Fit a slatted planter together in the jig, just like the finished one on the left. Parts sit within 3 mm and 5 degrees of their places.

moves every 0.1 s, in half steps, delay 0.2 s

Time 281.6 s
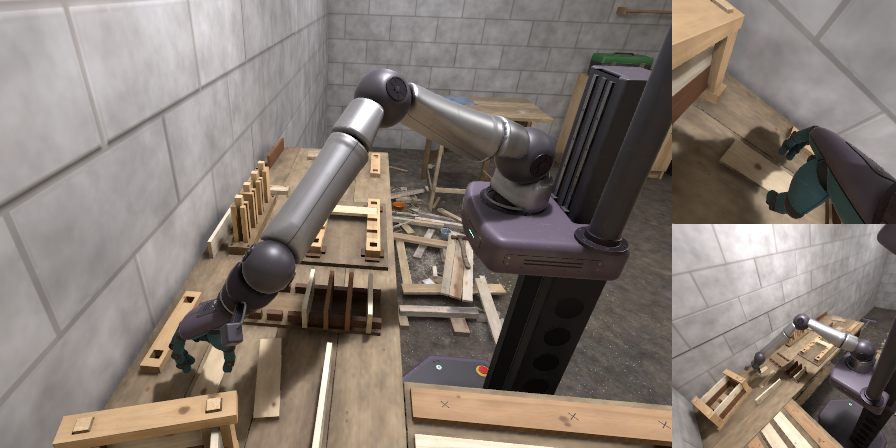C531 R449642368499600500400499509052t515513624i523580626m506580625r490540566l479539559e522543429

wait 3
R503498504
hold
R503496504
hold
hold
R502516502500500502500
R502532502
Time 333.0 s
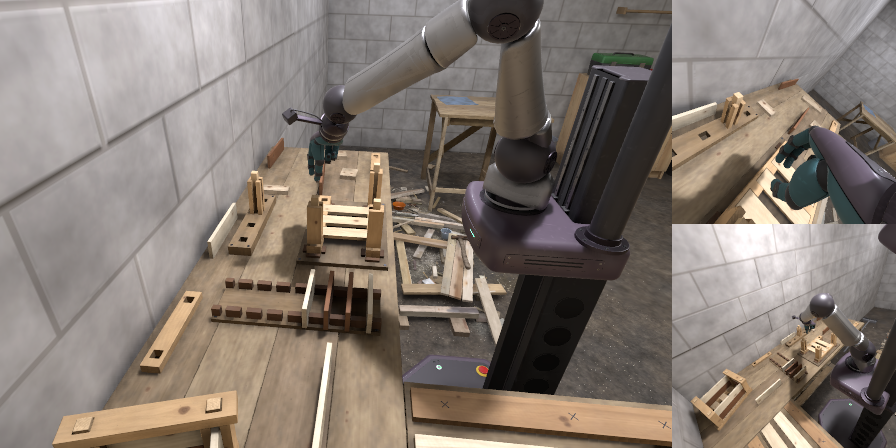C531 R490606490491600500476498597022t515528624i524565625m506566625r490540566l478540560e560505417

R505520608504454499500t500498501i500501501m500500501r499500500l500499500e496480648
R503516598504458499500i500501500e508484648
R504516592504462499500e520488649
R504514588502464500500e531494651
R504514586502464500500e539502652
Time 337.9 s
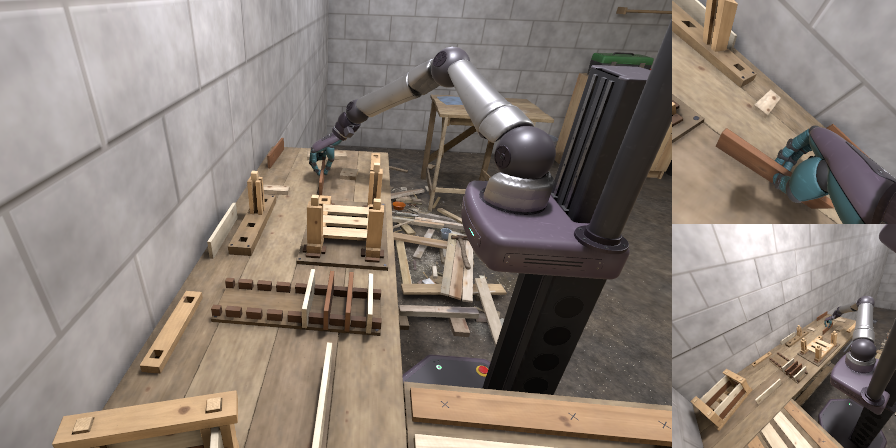C531 R491642577500600500400500502005t515537624i524557625m506557625r490540561l479540555e576546529

R541424414i499494498r500501497l500500498
R553418388500502500500
R561416373
R564416364r500501499l500501499
R564418362498502498500
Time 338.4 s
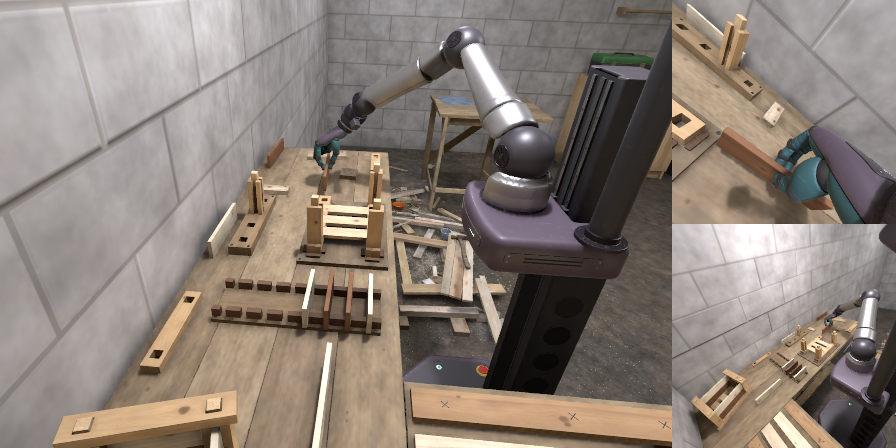C531 R496631566500600500400500503005t515537624i524557625m506557625r490541558l479540552e583531524

R564418362498502498500
R564418362r500501499l500501499
R566418362500504498500
R566418362
R564418362
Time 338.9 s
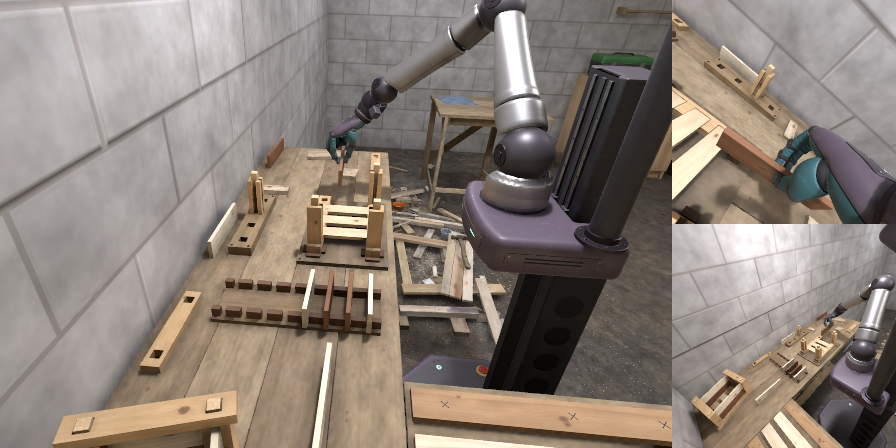C531 R507616543500600500400500504005t515537624i524557625m506557625r490542557l478541551e596509507

R564420364498502500500
R559428373e521436315
R555436384498502498500e490448293
R548454393
R543474401e447484299
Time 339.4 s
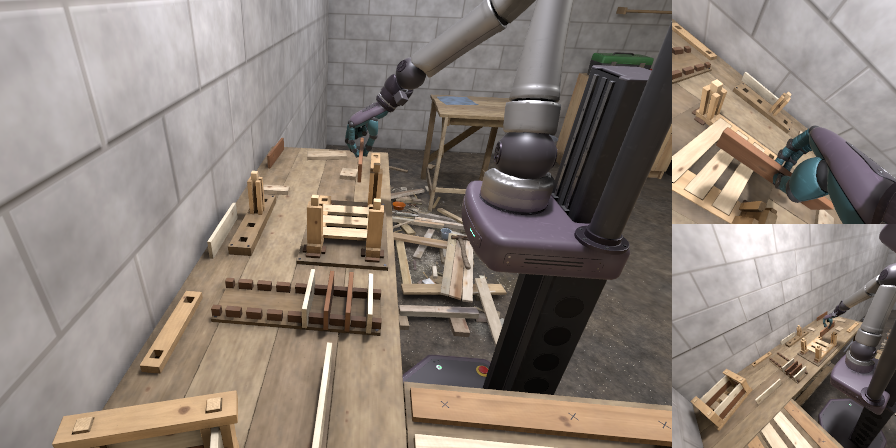C531 R520600516500600500400500506005t515537624i524557625m506557625r490542556l478542551e606492477

R535498419498500500500e458498352
R523516444e485502431
R512524472
R507520491
hold
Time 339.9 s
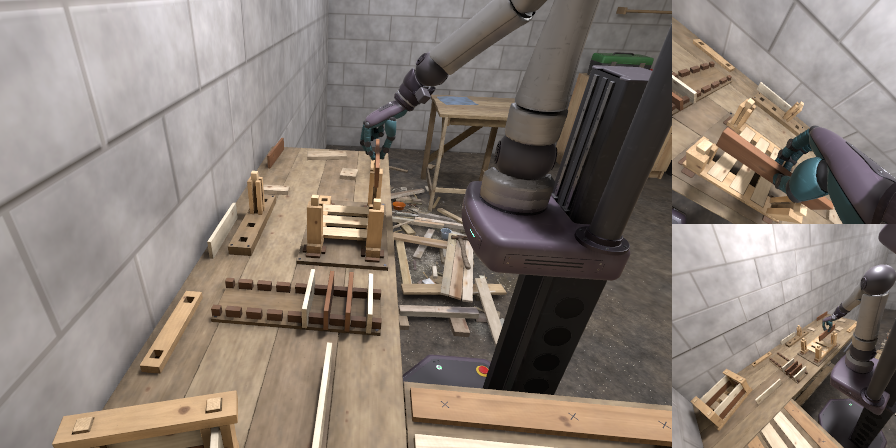C531 R529594496501600500400501507005t515537624i524557625m506557625r490542556l478542551e599488443

hold
R500500500
R500500500
hold
R500500500504500499500
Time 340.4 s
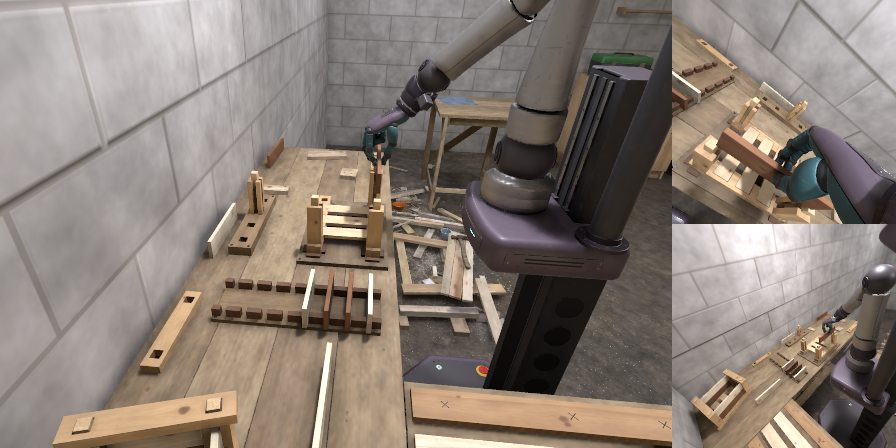C531 R530597494501600499400501507005t515537624i524557625m506557625r490542556l478542551e599488444

R500502500510500501500
R500506500514498500500
R502510500
R502514498
R501514494502500502500
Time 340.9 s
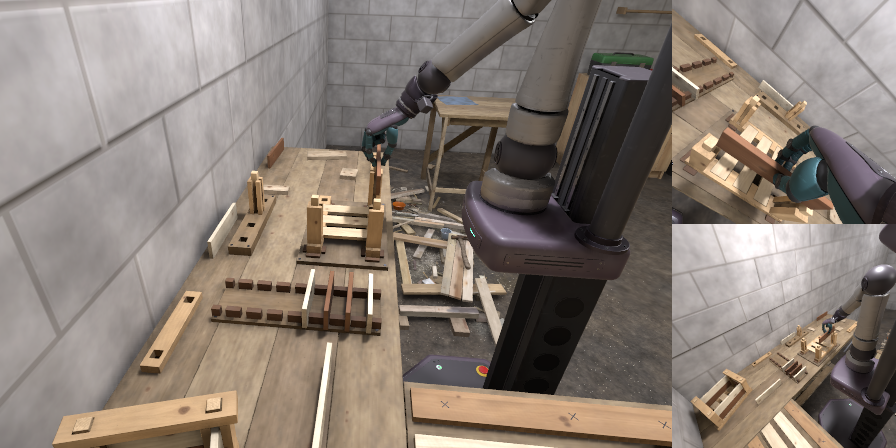C531 R530598494501600504400501507005t515537624i524557625m506557625r490542556l478542551e599488443

R501516492
R501518494
R500522500498500500500
R501526508492500501500
R501524510490500501500
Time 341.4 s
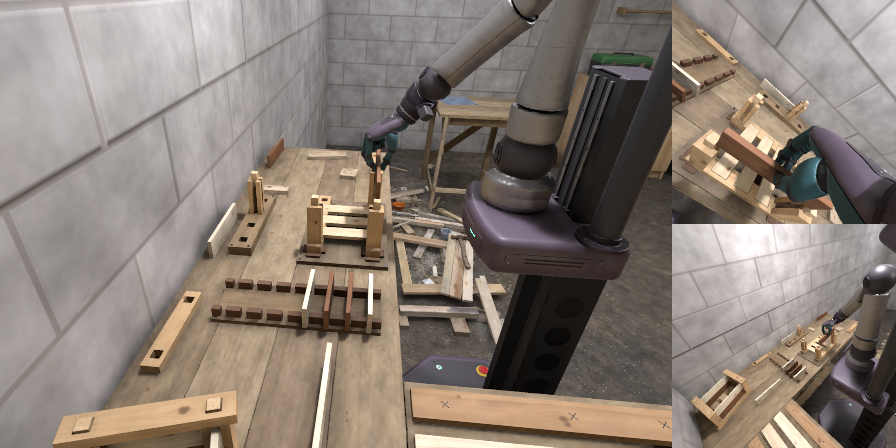C531 R530601493500600506400500506005t515537624i524557625m506557625r490542556l478542551e600488445

R501516510490500501500
hold
hold
hold
hold
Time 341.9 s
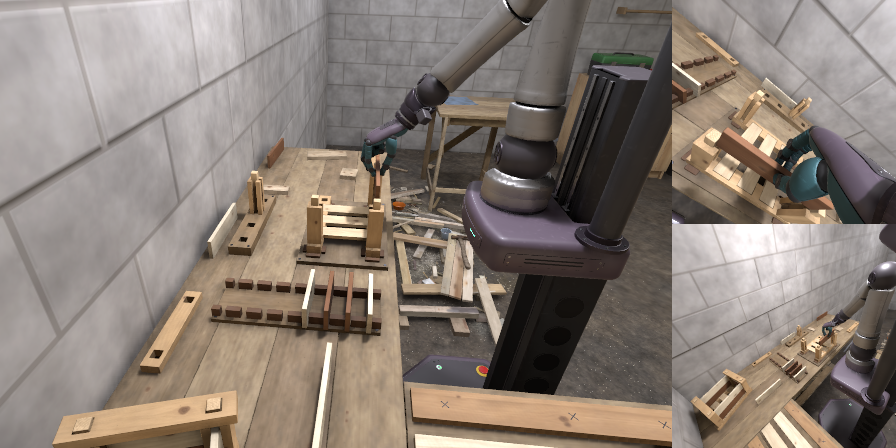C531 R530605494500600500400500506005t515537624i524557625m506557625r490542556l478542551e601488456

hold
hold
R500500502
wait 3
R502500502
hold
hold
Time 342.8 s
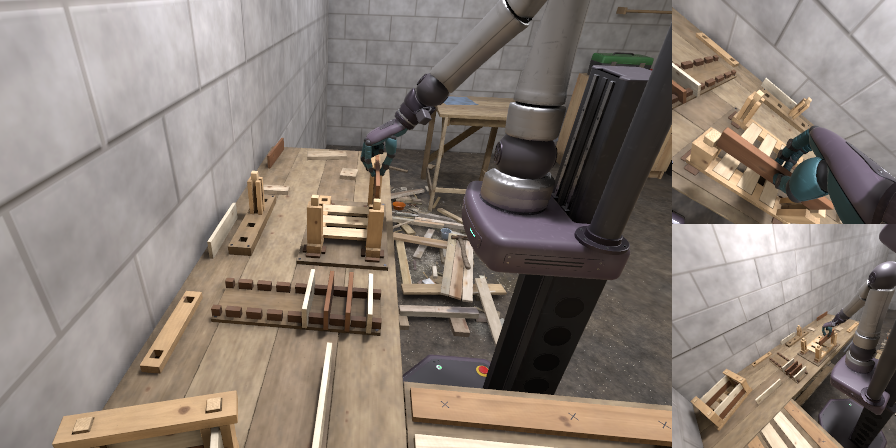C531 R530605494500600500400500506005t515537624i524557625m506557625r490542556l478542551e601488456

R502500500
R502500498
R502504498
R502506498
R502510500
R500512500
Ri499493497m500495498r499501500
hold
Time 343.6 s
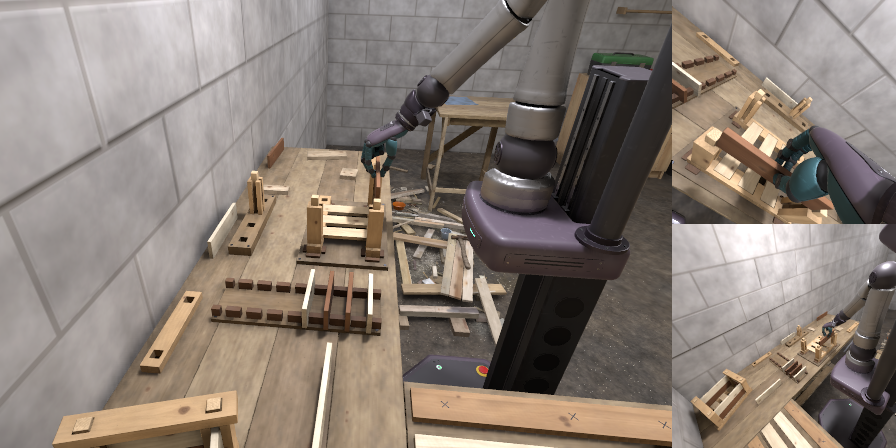C531 R530606494500600500400500506005t515537624i524557625m506557625r490542556l478542551e601488458

hold
hold
R502518500502500500500
R500536500
R500558500
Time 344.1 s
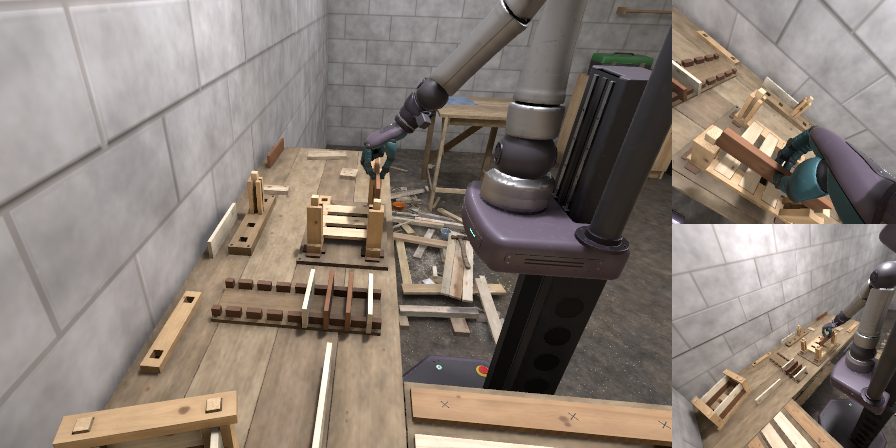C531 R530607494500600500400500506005t515537624i524557625m506557625r489543556l478542551e602488460

R500570500502500500500
R502574500
R504568499500500498500e588606704
R504562499e584624684
R502560500e561626651
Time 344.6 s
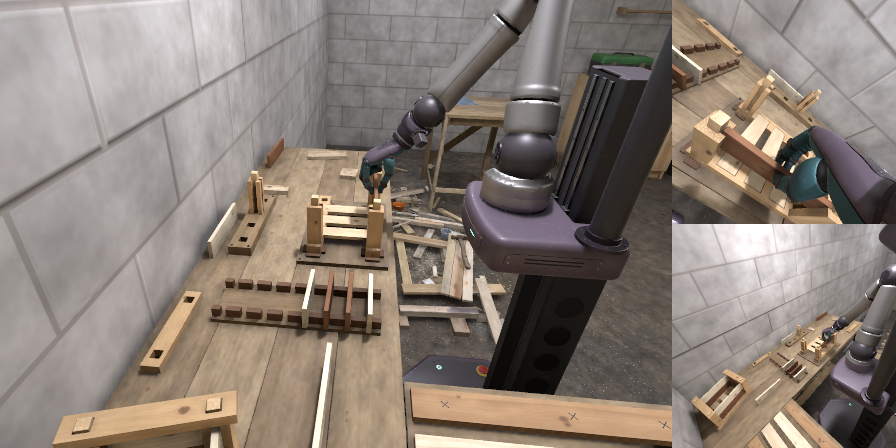C531 R529619494500600502400500507005t515537624i524557625m506557626r489543556l478542551e607494482

R500558498e543620625
R498550498502500502500e529602595
R500536498e517572562
hold
R500508498
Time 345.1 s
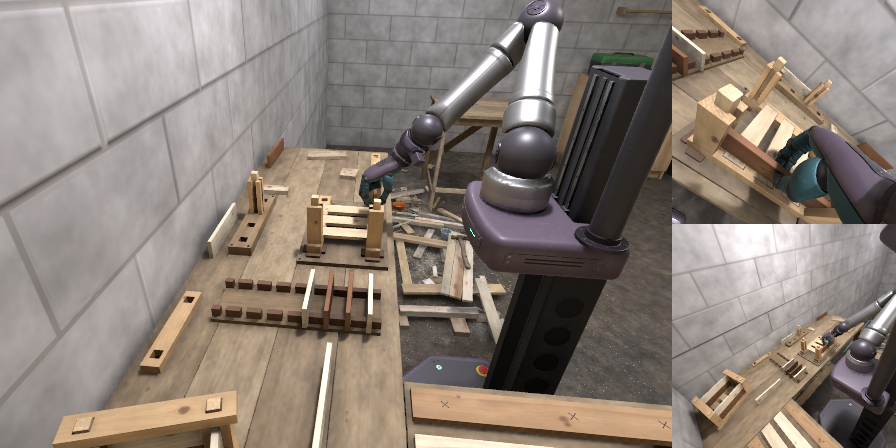C531 R530630494500600501400500506005t515537624i524557625m506557626r489543556l478542551e619517513

R500502498
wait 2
Rt501507498i499496499m500497499
R502500500t500501500i500499500m500499500
Rt500498500i500502500m500502500
R502498500t500496500i500504500m500504500
Rt500494500i500506500m500506500r500499502l500499501
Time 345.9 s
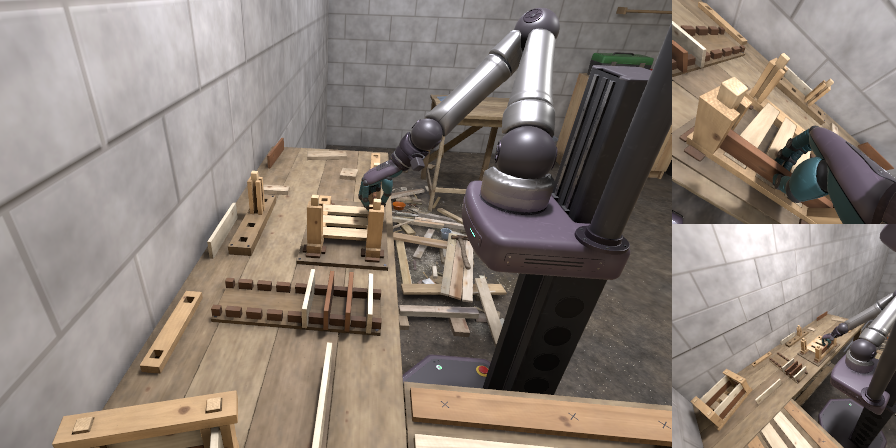C531 R530632494500600502400500506007t515536625i524558625m506557626r489543556l478542551e620522517

Rt500495500i500505500m500505500r500498503l500498504
R500498498t500498500i500502500r501497505l501498506
Rr500499506l501500504
Rr500499504l501500502
Rm500499500r500500504l500500502
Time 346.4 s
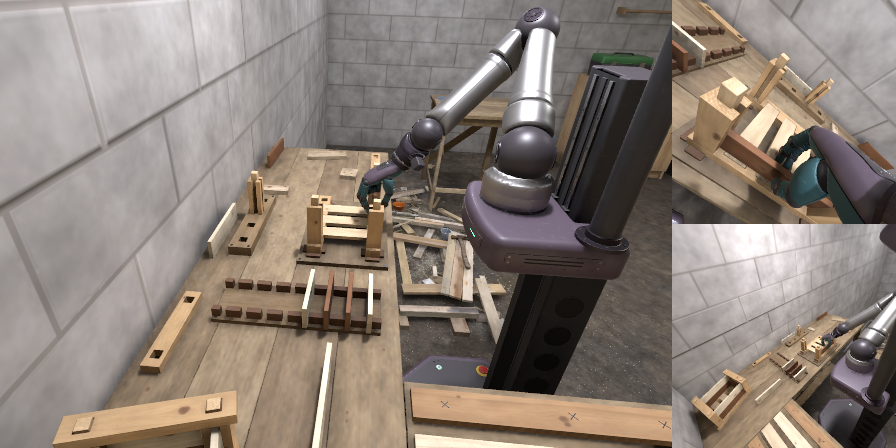C531 R530632494500600502400500506019t515530625i524563625m506564626r490540560l478540555e620522516

Rr500500502
Rr500500502l500500502
R500486500
R502464500r500500501
R500446498t500501500l501500501e480404410
R499440492e473396393
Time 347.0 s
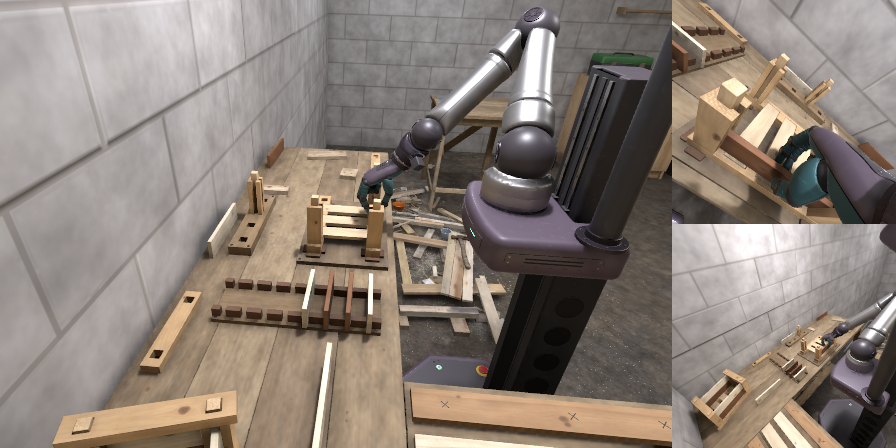C531 R530631494500600502400500506018t515530625i524563625m506563626r490540565l478540558e620521516

R496442488e464398380
R496448486l500499501e435392351
R494448487i500499500e413394322
R494444483e411408306
R484428458499500504500e430428283
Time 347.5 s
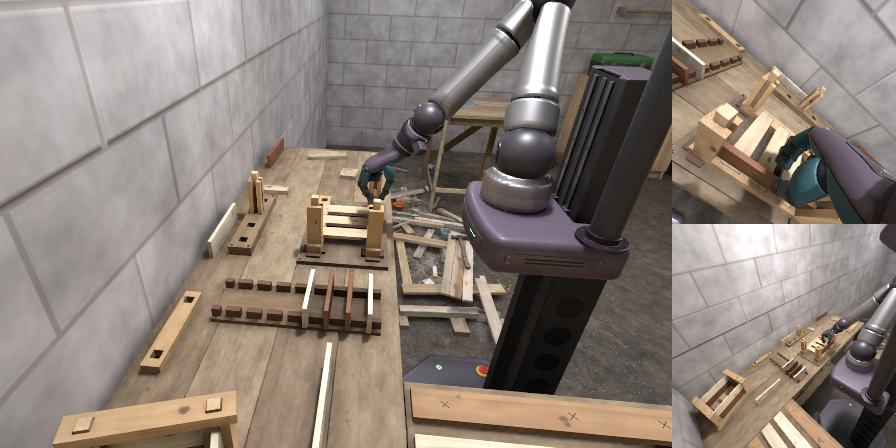C531 R530621493500600502400500506017t515531625i524563625m506563626r490540566l479540559e614502496

R474414425499500504500
R463418390499500506500
R453434365499502506500
R450460351499502508500
R447478348499502508500e529510415
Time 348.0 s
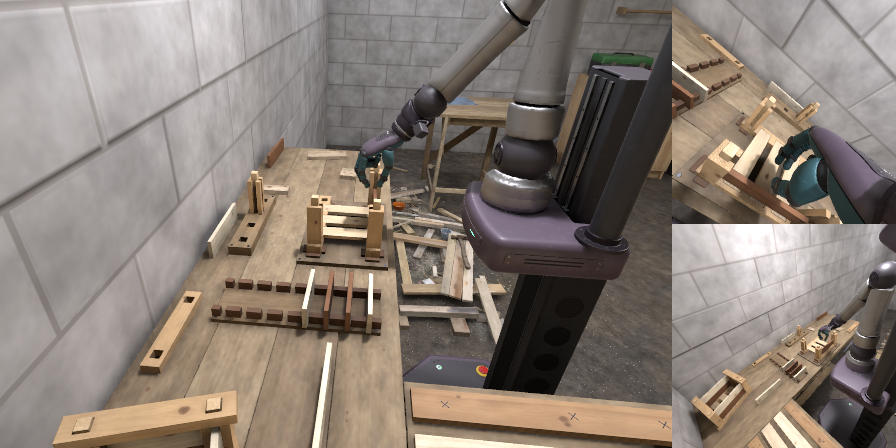C531 R526607483498600502400498506016t515531625i524562625m506563626r490540566l478539560e601488454

R447492346499500508500e528502484
R447498346499500508500e511494539
R450502357499500508500e481488610
R455504373499502508500e440494670
R460508386499502506500e400510697
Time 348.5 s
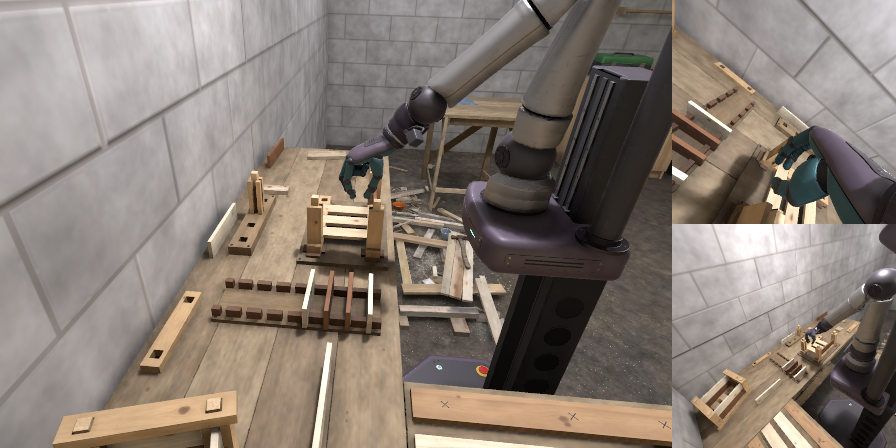C531 R515603454494600502400494507016t515531625i524562625m506563626r490540566l478539560e604489437

R461516394499502506500e355532679
R463530394499500506500e324552633
R463546394499500506500
R464572396501500506500
R469594405
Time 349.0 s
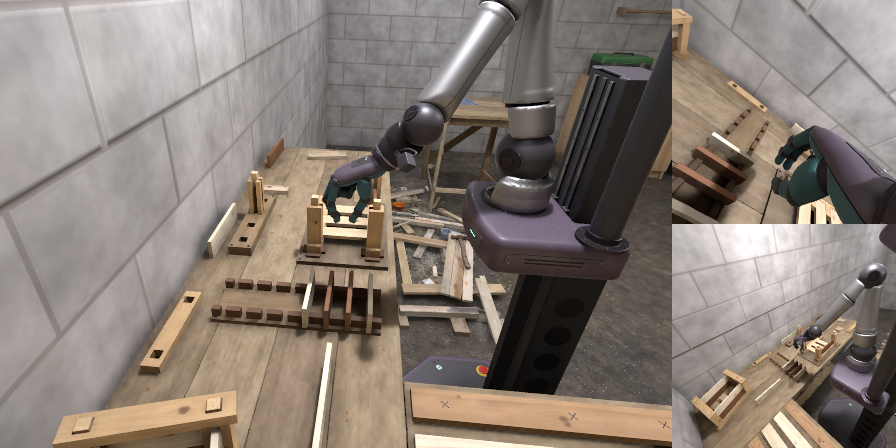C531 R506605430489599501401489508016t515531625i524562625m506563626r490540566l478539560e585491469

R478606428501500504500
R488602453e354598477
R497584476e397580484
R501560490e432558491
R502536498
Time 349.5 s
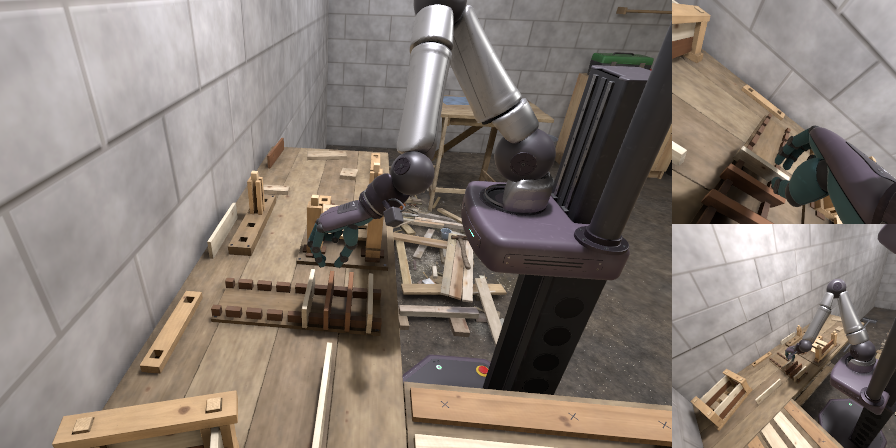C531 R500621413487599501401487508016t515531625i524562625m506563626r490540566l478539560e548509471

hold
hold
hold
hold
hold
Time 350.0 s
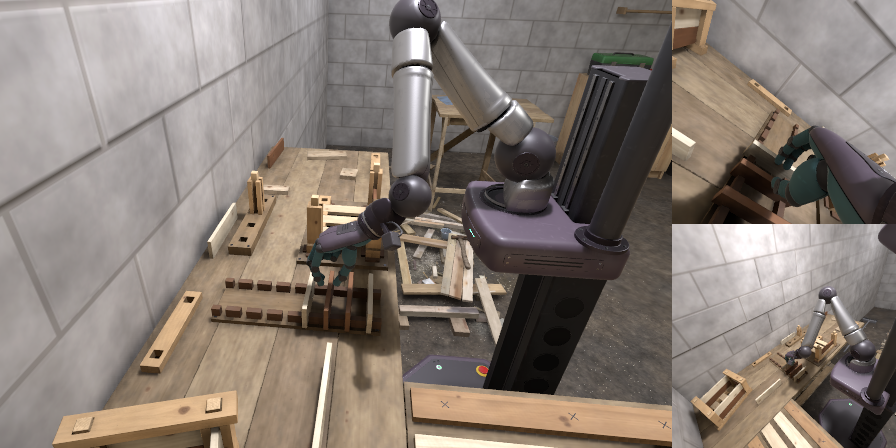C531 R500630412486599501401486508016t515531625i524562625m506563626r490540566l478539560e539516470

hold
R502498502
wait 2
R504512501
R504526501
R504540501
R502546502
R502540502
R502530502t500506500i500496501m500494500
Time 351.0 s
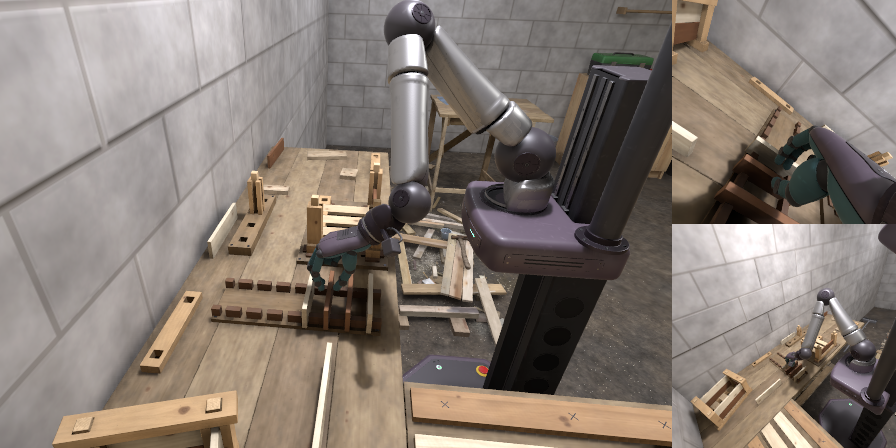C531 R500633412486599501401486508016t515531625i524562625m506563626r490540566l478539560e537519470

R502518502500500502500
R502510502t500506500i500494500m500494500
Rt500502499i500492499
R502502502t500502499i499497499m500498499
Rt500508498i499497499m500497498r500500499l500500499
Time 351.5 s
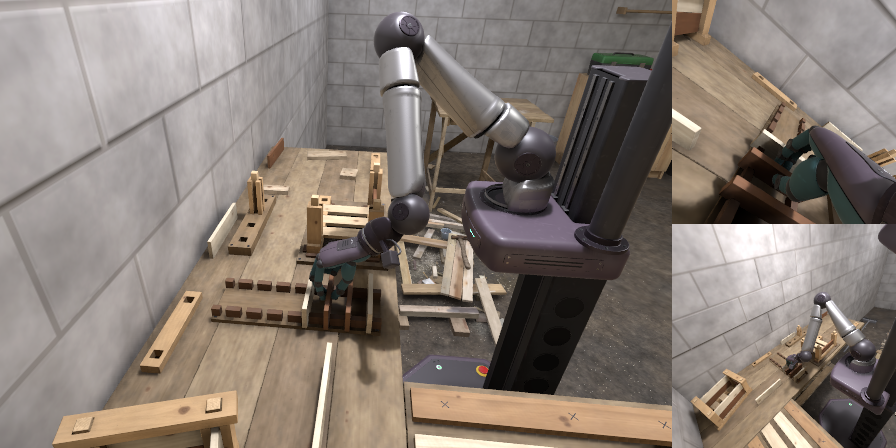C531 R500639412486599501401486508008t515536625i524559626m506558626r490540566l478539560e532524469

Rt501513496i498496498m500495497r500500497l501500497
Rt502515495i499494497m499494497
Ri499493497r500500497l501501497
R502496502r500500497l501501497
R502474502i498493498
